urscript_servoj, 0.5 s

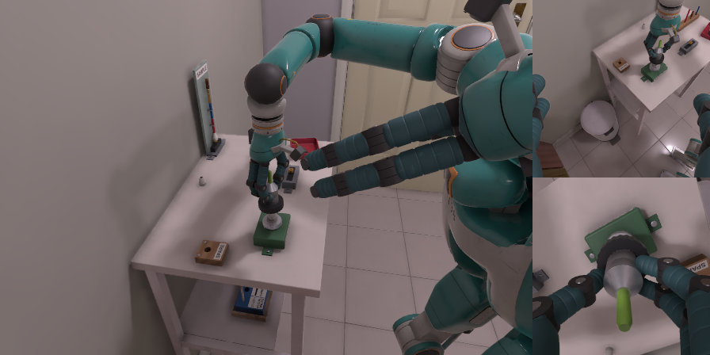R joints 85 72 -65 114 -89 88 -163, 440 -228 137, -1 0 -100, 71 70 -1, 23, tips 0 -21 145, 12 20 146, -12 19 147. L joints 75 69 -5 134 -81 82 -70, 383 106 424, 43 -67 -61, -87 -48 -10, 126, tips 0 75 145, 12 -74 147, -12 -74 147. Torso joints 452. Base. Camera 518 350 584, -10 -81 -58, -99 15 -4
servoj([1.4794, 1.2496, -1.1390, 1.9905, -1.5596, 1.5307, -2.8469]) # right
rq_move(209) # right
set_thumb([0.000, -0.021, 0.145]) # right
set_index([0.012, 0.020, 0.146]) # right
set_middle([-0.012, 0.019, 0.147]) # right
servoj([1.3082, 1.2005, -0.0820, 2.3347, -1.4068, 1.4272, -1.2298]) # left
rq_move(0) # left
set_thumb([0.000, 0.075, 0.145]) # left
set_index([0.012, -0.074, 0.147]) # left
set_middle([-0.012, -0.074, 0.147]) # left
set_torso([0.452])
set_base([0.000, 0.000, 0.0000])

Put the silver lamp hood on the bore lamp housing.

servoj([1.4611, 1.2478, -1.1431, 1.9910, -1.5726, 1.5117, -2.8503]) # right
rq_move(238) # right
set_thumb([0.000, 0.000, 0.137]) # right
set_index([0.012, 0.004, 0.140]) # right
set_middle([-0.012, 0.002, 0.141]) # right
